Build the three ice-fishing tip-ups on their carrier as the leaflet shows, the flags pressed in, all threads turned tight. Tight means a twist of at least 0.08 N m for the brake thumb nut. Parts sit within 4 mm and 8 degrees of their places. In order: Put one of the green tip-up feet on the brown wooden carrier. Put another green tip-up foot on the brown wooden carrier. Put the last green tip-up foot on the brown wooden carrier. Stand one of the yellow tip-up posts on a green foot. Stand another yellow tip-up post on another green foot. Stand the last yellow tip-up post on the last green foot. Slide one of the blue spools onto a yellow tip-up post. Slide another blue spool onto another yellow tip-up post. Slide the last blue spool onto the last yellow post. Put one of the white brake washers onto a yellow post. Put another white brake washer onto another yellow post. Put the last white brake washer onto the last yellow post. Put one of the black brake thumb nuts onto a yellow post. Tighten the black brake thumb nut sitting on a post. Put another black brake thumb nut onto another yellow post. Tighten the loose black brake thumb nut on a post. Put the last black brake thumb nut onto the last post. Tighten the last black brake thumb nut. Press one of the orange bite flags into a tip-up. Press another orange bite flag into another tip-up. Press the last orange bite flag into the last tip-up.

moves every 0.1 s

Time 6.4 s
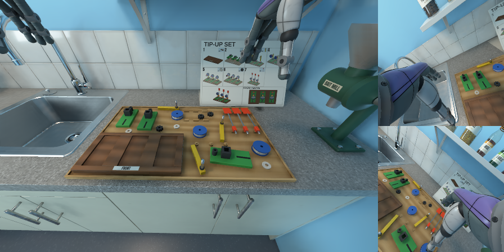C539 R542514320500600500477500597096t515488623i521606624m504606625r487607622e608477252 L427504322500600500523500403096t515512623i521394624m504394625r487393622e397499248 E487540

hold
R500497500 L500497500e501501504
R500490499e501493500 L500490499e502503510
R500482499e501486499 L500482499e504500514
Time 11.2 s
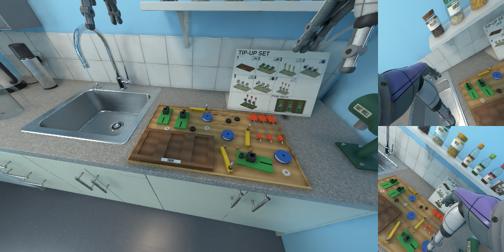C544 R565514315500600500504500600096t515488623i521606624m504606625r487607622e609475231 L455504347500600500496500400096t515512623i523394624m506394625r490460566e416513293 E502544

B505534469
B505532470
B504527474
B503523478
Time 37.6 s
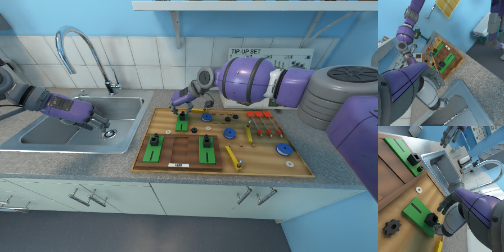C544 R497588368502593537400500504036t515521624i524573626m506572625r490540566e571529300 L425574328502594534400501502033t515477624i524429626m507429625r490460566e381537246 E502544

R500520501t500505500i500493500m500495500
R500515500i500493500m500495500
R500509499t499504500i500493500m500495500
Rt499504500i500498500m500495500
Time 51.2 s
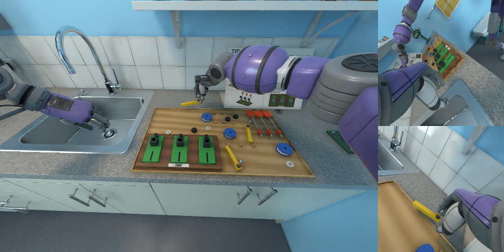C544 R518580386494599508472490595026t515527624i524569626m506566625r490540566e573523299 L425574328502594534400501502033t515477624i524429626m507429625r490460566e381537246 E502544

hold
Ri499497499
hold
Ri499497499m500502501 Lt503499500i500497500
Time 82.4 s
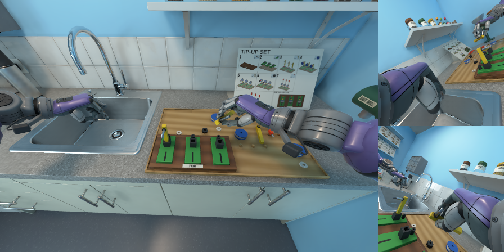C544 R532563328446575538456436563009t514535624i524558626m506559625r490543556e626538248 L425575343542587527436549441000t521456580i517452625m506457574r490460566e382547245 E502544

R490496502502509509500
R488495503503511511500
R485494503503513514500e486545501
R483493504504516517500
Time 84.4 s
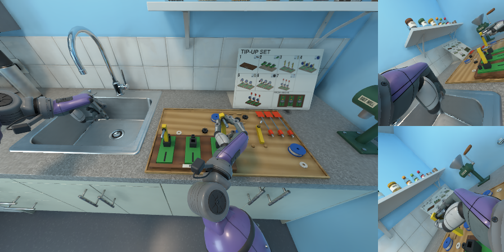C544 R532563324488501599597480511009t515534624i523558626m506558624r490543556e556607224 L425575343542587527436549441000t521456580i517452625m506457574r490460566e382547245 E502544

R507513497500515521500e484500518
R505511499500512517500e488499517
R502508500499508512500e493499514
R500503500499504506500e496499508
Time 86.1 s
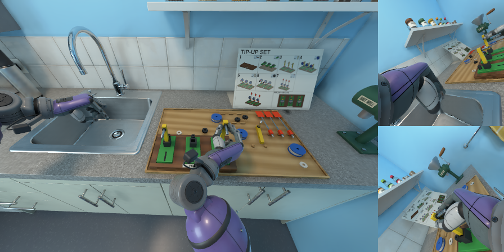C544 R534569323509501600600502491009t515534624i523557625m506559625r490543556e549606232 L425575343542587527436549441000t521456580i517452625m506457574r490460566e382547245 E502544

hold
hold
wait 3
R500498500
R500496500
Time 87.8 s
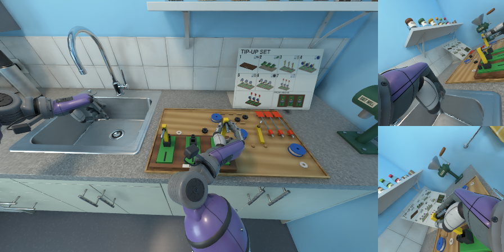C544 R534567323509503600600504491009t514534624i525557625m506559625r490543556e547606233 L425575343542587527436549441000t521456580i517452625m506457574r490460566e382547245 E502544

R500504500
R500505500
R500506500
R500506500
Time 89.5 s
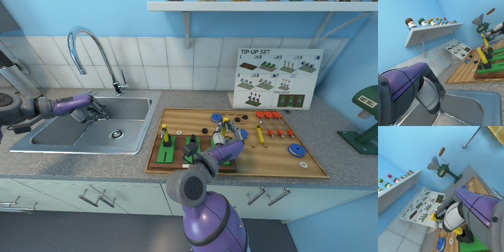C544 R534566323510504599599505490009t515534624i525557625m506559625r490543556e547606234 L425575343542587527436549441000t521456580i517452625m506457574r490460566e382547245 E502544

hold
hold
R500502500499500502500
R500503500499500504500
hold
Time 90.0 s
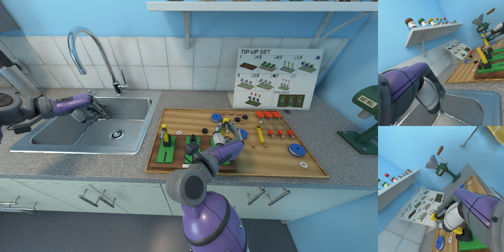C544 R534567323510505599599508490009t515534624i525557625m506559625r490543556e546606234 L425575343542587527436549441000t521456580i517452625m506457574r490460566e382547245 E502544

hold
hold
R500501500
R500502500
R500504500t503520493
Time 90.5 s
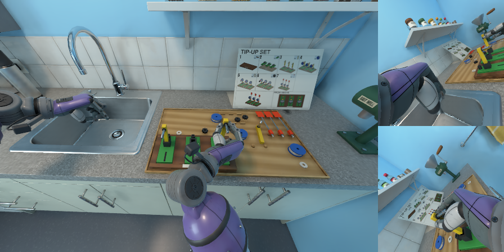C544 R534568323510505599599509490009t515534624i525557625m506559625r490543556e546606234 L425575343542587527436549441000t521456580i517452625m506457574r490460566e382547245 E502544

R500505500
R500505500
R500505500
R500506500
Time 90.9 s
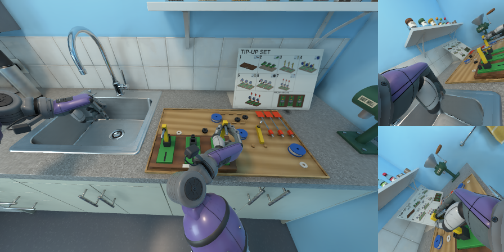C544 R534570323510505599599509490009t515534624i525557625m506559625r490543556e546606233 L425575343542587527436549441000t521456580i517452625m506457574r490460566e382547245 E502544

R500506500
R500505500
R500505500
R500505500
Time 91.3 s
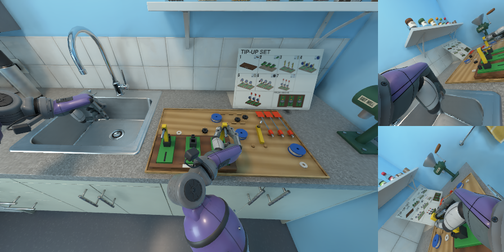C544 R534572323510505599599509490009t515534624i525557625m506559625r490543556e547606232 L425575343542587527436549441000t521456580i517452625m506457574r490460566e382547245 E502544

R500505500
R500505500
R500505500
R500505500
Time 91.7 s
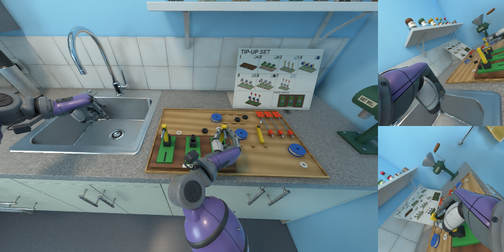C544 R534575323510505599599509490009t515534624i525557625m506559625r490543556e548606231 L425575343542587527436549441000t521456580i517452625m506457574r490460566e382547245 E502544

R500504500
R500503500
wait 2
Rt502516495i498492497m500493497
Rt501505499i499497499m500498499
Rt500499500i500501500m500501500
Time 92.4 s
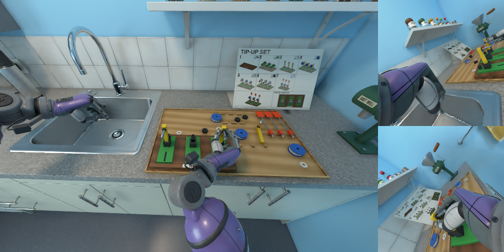C544 R534576323510505599599509490010t515534625i525557626m506559625r490543556e548607230 L425575343542587527436549441000t521456580i517452625m506457574r490460566e382547245 E502544

Rt500499500
Rt500499500i500502500m500502500
Rt500498500i500502500m500502500
Rt500495500i500507500m500506500r500499502
R500500499t500498500i500503500m500502500r500498504
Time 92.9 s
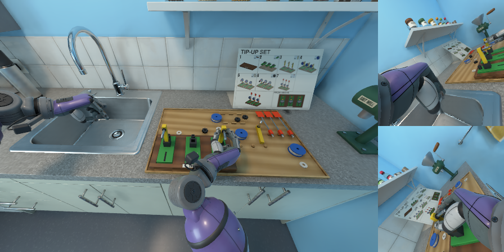C544 R534576323510505599599509490015t515531625i525560626m506562625r490543556e548607230 L425575343542587527436549441000t521456580i517452625m506457574r490460566e382547245 E502544

R500500493t500497500i499505500m500504500r500499505
R499499485500499499500m500502500r500499506
R499499474500496493500r500499506e518502482
R500499465500493488500e531501474
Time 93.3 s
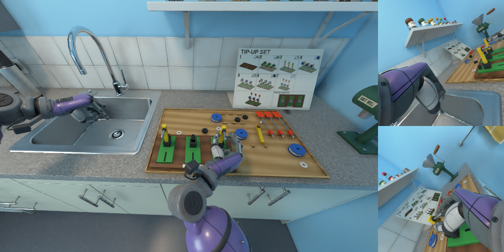C544 R533575316507505600600504493024t515527625i524566626m506567625r490540564e552607225 L425575343542587527436549441000t521456580i517452625m506457574r490460566e382547245 E502544

R502499465500492486500e538497472
R505499471500491485500r500500501e540494476
R511501482500491486500
R516502495500491487500
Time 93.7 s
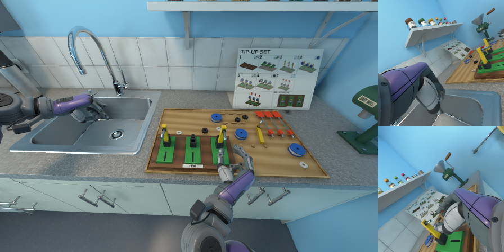C544 R535575304495505600598483506024t515527625i524566626m506567625r490540566e569605215 L425575343542587527436549441000t521456580i517452625m506457574r490460566e382547245 E502544

R519502510499489485500
R520503522498487483500
R520503530497486482500
R517504534496485482500e551471522
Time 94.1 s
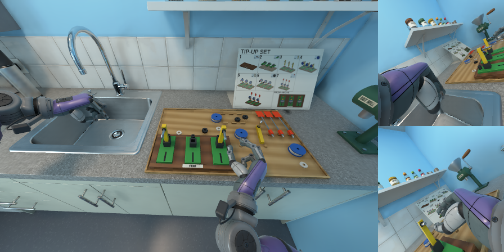C544 R543577312479511597589461524025t515527625i524567626m506567625r490540566e590597218 L425575343542587527436549441000t521456580i517452625m506457574r490460566e382547245 E502544

R512504538495483481500e548467526
R508503539495482482500e540467526
R502503539495481483500e533469527
R497503539494481483500e525471528
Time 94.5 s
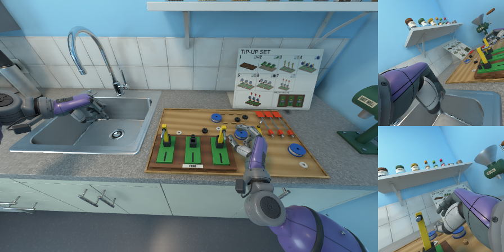C544 R545579328459525587566442548025t515527625i524567626m506567625r490540566e608583229 L425575343542587527436549441000t521456580i517452625m506457574r490460566e382547245 E502544

R494502539494481484500e519473529
R492501537494480485500e515474530
R493501537494479486500e512474530
R496499536495479487500e509474530
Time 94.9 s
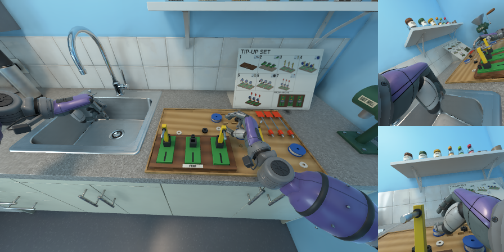C544 R542580344443544570534435568025t515527625i524567626m506567625r490540566e615572242 L425575343542587527436549441000t521456580i517452625m506457574r490460566e382547245 E502544

R499498528496484490500
R500499520497489494500
R500499510498494497500
hold
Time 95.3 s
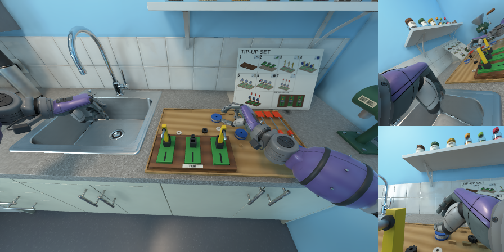C544 R542580352437552558516436575025t515527625i524567626m506567625r490540566e617565250 L425575343542587527436549441000t521456580i517452625m506457574r490460566e382547245 E502544

hold
hold
hold
B499497500
B498491500
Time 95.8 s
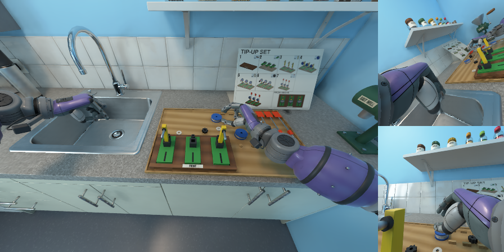C544 R542580352437553557514436576025t515527625i524567626m506567625r490540566e617565250 L425575343542587527436549441000t521456580i517452625m506457574r490460566e383547245 E502544

B496483500
B494477501
B493472501
B492469501
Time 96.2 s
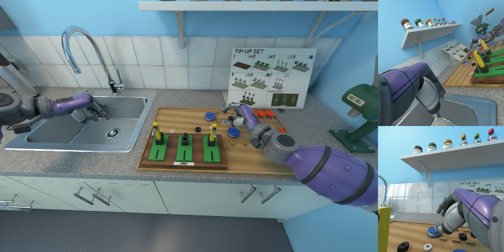C544 R542580352437553557515436576025t515527625i524567626m506567625r490540566e617565250 L425575343542587527436549441000t521456580i517452625m506457574r490460566e382547245 E502544

B492467501
B492466501
B491466501
B491467501
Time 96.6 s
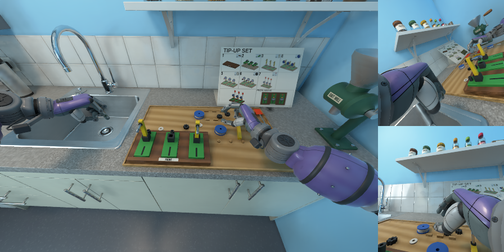C544 R542580352437553557515436576025t515527625i524567626m506567625r490540566e619565249 L425575343542587527436549441000t521456580i517452625m506457574r490460566e384547244 E502544

B493471500
B494476500
B495481501
B497487501
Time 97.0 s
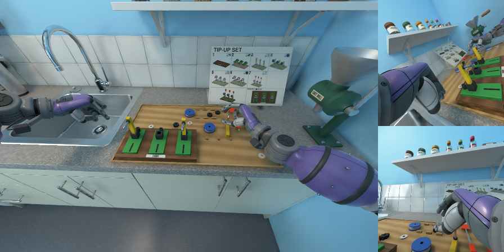C544 R542580352437553557515436576025t515527625i524567626m506567625r490540566e616565250 L425575343542587527436549441000t521456580i517452625m506457574r490460566e382547245 E502544

hold
hold
hold
hold
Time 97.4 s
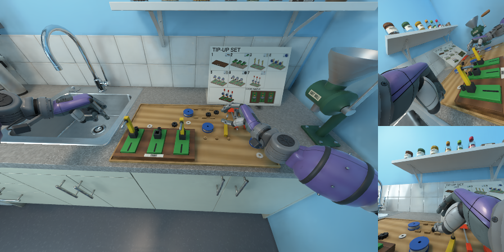C544 R542580352437553557514436576025t515527625i524567626m506567625r490540566e617565250 L425575343542587527436549441000t521456580i517452625m506457574r490460566e383547245 E502544

hold
hold
hold
hold
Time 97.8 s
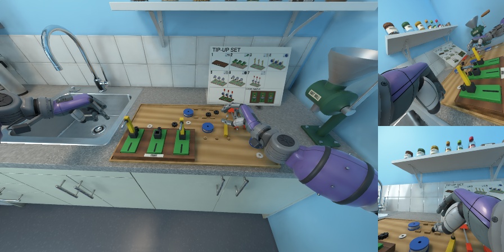C544 R542580352437553557515436576025t515527625i524567626m506567625r490540566e617565250 L425575343542587527436549441000t521456580i517452625m506457574r490460566e382547245 E502544

R499493501498500498500
R499487502496500494500
R500481502494500490500
R499477503492499488500
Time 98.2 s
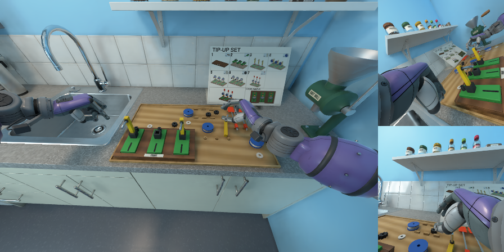C544 R541577353440559555511438578025t515527625i524567626m506567625r490540566e619555254 L425575343542587527436549441000t521456580i517452625m506457574r490460566e382547245 E502544

R499476503490498487500
R499476504490496487500
R496478504490493487500
R493483505490491488500
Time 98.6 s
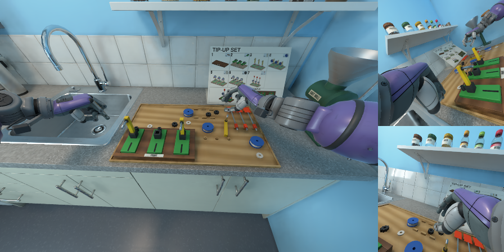C544 R541566354452578541494450587025t515527625i524567626m506567625r490540566e621536262 L425575343542587527436549441000t521456580i517452625m506457574r490460566e382547245 E502544

R491496506491489488500
R489510506492487488500e486468521
R490517505493486489500
R493520504493485490500
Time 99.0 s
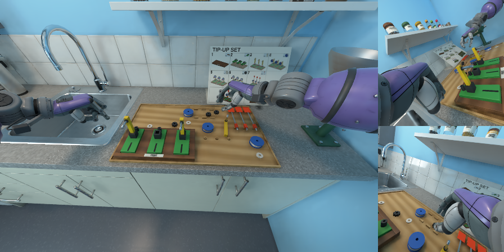C544 R537569356461589523471464589025t515527625i524567626m506567625r490540566e615522270 L425575343542587527436549441000t521456580i517452625m506457574r490460566e382547245 E502544

R496520504494484490500
R498518504496485491500
R498520504497483491500
R499521503497480491500
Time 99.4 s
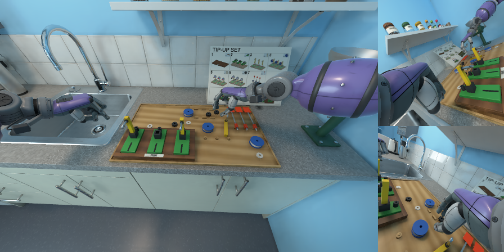C544 R536578357470595509447476581025t515527625i524567626m506567625r490540566e609520277 L425575343542587527436549441000t521456580i517452625m506457574r490460566e382547245 E502544

R503519504498477490500
R508516506499476490500
R513510506500476490500
R516504506502475490500e483506514
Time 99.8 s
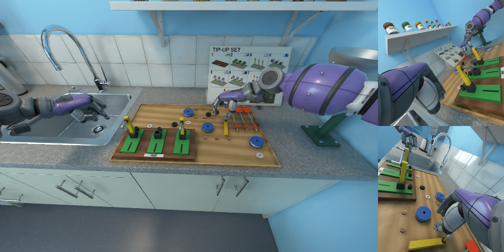C544 R540585359483599498420487558025t515527625i524567626m506567625r490540566e603529283 L425575343542587527436549441000t521456580i517452625m506457574r490460566e382547245 E502544

R517500505503474490500e482500513
R516498504503476490500
R513499503503481492500
R510500503503485494500
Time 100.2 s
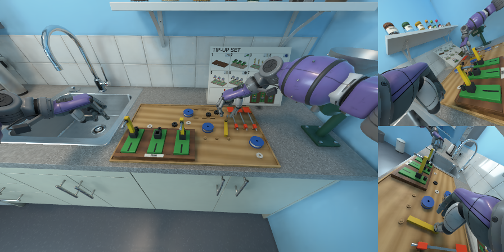C544 R547584360496600498405496530025t515527625i524567626m506567625r490540566e596530289 L425575343542587527436549441000t521456580i517452625m506457574r490460566e382547245 E502544

R505500501501492496500
hold
R500500500500500500500
hold
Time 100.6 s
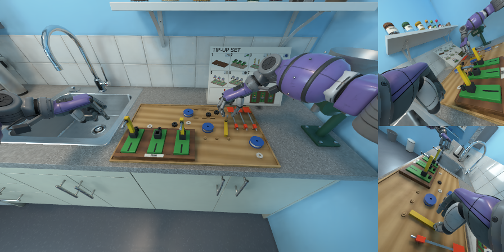C544 R548584361500600500402500520025t515527625i524567626m506567625r490540566e594530290 L425575343542587527436549441000t521456580i517452625m506457574r490460566e382547245 E502544

hold
R500509501
R500519501501500499500
R500525501
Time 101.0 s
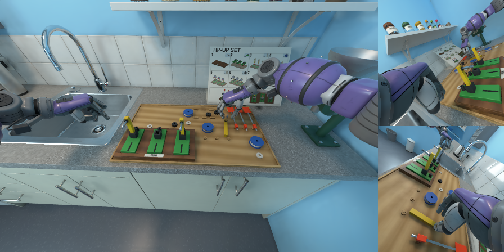C544 R549589361500600500402500520025t515527625i524567626m506567625r490540566e594532290 L425575343542587527436549441000t521456580i517452625m506457574r490460566e382547245 E502544

R500526501t500504500i500496500m500497500
R500523500t500506500i500494500m500495500
R500515500t500506500i500494500m500495500
R500507500t500506500i500494500m500495500
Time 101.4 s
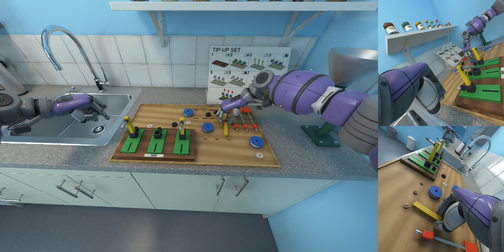C544 R549598361501600501402500520015t515532625i524561626m506562625r490540566e593537290 L425575343542587527436549441000t521456580i517452625m506457574r490460566e382547245 E502544

Rt500505500i500494500m500495500
Rt500500499i500499499m500495500
Rt500506498i499496498m500498499
Rt501515495i498493497m500496497r500501498
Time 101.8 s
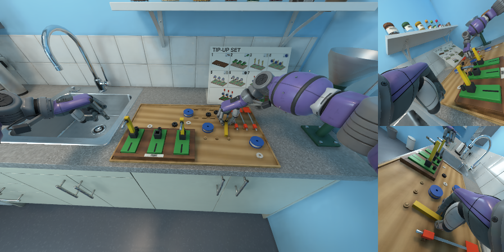C544 R549598361501600501402500520011t515533625i524559625m506559626r490540566e593537290 L425575343542587527436549441000t521456580i517452625m506457574r490460566e382547245 E502544

Rt502523492i498489497m499493496r500500497
Rt502523491i498488496m499491495r500500497
Rt503522492r500500497
Rr500500497
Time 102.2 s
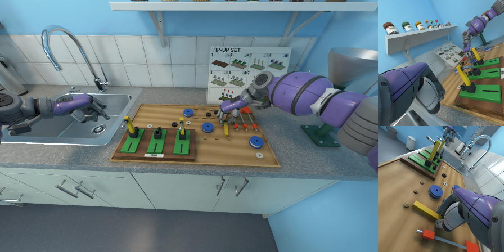C544 R549598361501600501402500520009t515535624i524558626m506559625r490540562e593537290 L425575343542587527436549441000t521456580i517452625m506457574r490460566e382547245 E502544

R499495500501500500500r500500497e503493499
R498487499504500500500m500491496r500500497
R493477497509500499500
R485469494515500498500r500501498
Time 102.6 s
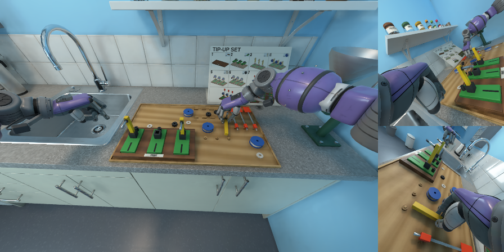C544 R548594361501600505402500520009t515535624i524558626m507559625r490540559e597533288 L425575343542587527436549441000t521456580i517452625m506457574r490460566e382547245 E502544

R473467491520500498500
R463467488524500498500e517474486
R457472487525499497500r500501499e508471491
R456478488523499497500
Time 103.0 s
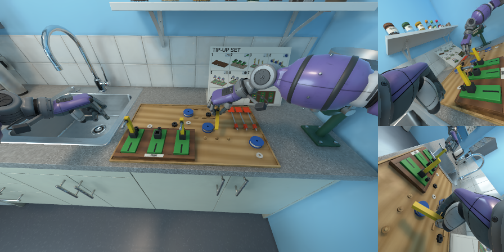C544 R534579358506592540402498520009t515535624i524558626m507559625r490542557e603522283 L425575343542587527436549441000t521456580i517452625m506457574r490460566e382547245 E502544

R457484489521498498500
R460487489520498498500r500501499
R459488489521498498500
R455488489523498497500
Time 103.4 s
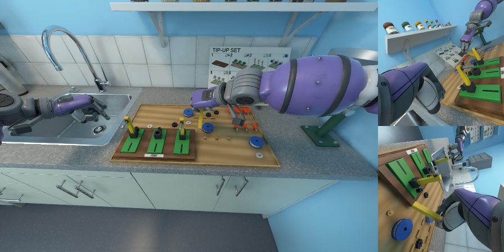C544 R518573355507577563401496516009t515535624i524558626m507559625r490543556e600521286 L425575343542587527436549441000t521456580i517452625m506457574r490460566e382547245 E502544

R454488488524498497500
R450487484526498497500
R449488479528497497500e466529519
R450489476528497497500e461527518
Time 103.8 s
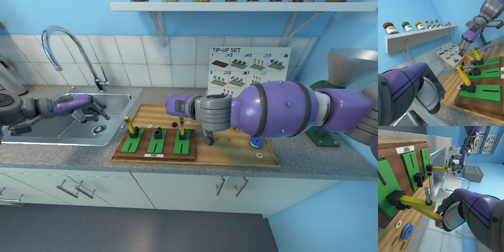C544 R494567348507546589401496511009t515535624i524558626m507559625r490543556e588532293 L425575343542587527436549441000t521456580i517452625m506457574r490460566e382547245 E502544

R454493474526497497500e460526515
R460496474524497498500e462524511
R468504477521496498500
R477509483517497498500
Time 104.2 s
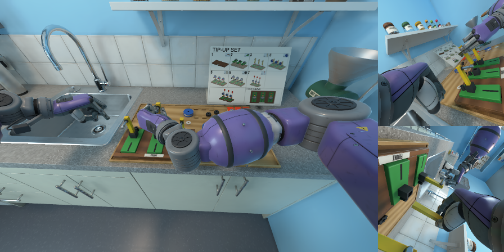C544 R477564338504513599400497504009t515535624i524558626m507559625r490543556e572543298 L425575343542587527436549441000t521456580i517452625m506457574r490460566e382547245 E502544

R487512490512498499500
R494511495507499499500
R498507498504499499500
hold
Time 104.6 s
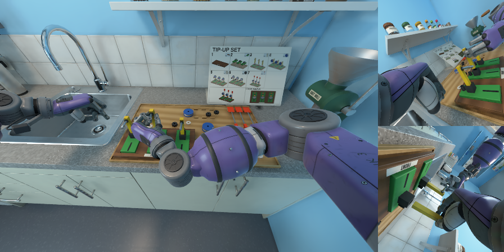C544 R473567335502500600400498502009t515535624i524558626m507559625r490543556e568549298 L425575343542587527436549441000t521456580i517452625m506457574r490460566e382547245 E502544

hold
Rt504521492
hold
R501501500499500501500
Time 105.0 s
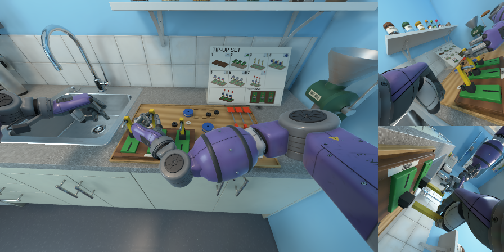C544 R473567335502500600400498502009t515535624i524558626m507559625r490543556e568549298 L425575343542587527436549441000t521456580i517452625m506457574r490460566e382547245 E502544

R501501500498501502500
R501501500498501502500
hold
hold
